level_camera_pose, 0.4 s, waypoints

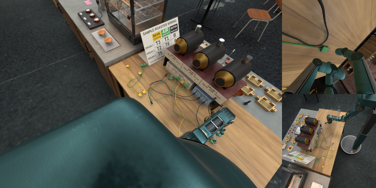R 476 791 137, 39 80 -46, 52 -60 -61, 42, tips 0 29 106, 25 15 153, -26 15 153. Base. Head 61 60. Camera 852, 0 87 50, 100 0 0
R619698284539580454552440439042t500500500i500500500m500500500 B500500500 E500500

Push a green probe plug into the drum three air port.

R617711282539579453550438439043
